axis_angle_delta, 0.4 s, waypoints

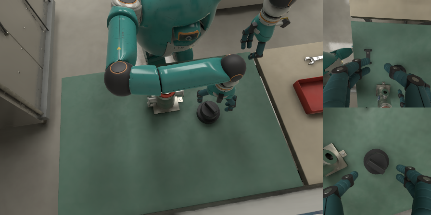R 466 -60 115, 0 1 -100, 62 78 1, 85, tips 0 -51 146, 12 50 147, -12 50 146. L 367 117 214, -1 -1 -100, 96 -27 0, 30, tips 0 24 145, 12 -23 146, -12 -23 147. Base. Camera 681 -364 833, -36 15 -92, 41 91 -1

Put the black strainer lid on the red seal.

right position: -0.4 -0.1 -6.9; rotation: -0.94 0.33 0.01 0.4; gripper: 8.5; thumb: 0.0 0.1 0.0; index: 0.0 0.0 0.0; middle: 0.0 0.0 0.1
left position: 0.0 0.0 0.0; gripper: 3.0; thumb: 0.0 0.0 0.0; index: 0.0 0.0 0.0; middle: 0.0 0.0 0.0
base: 0.0 0.0 0.0
